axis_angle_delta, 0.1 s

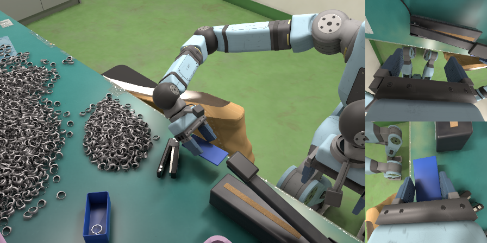R 568 -369 78, -7 76 -64, 100 9 0, 57. L 633 -2 272, 0 0 -100, 0 -100 0, 94. Camera 1135 64 851, -53 -48 -69, -67 74 0

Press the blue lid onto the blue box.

right position: 3.2 -1.0 1.3; rotation: -0.05 -0.05 -1.00 4.1; gripper: 4.7
left position: 0.0 0.0 0.0
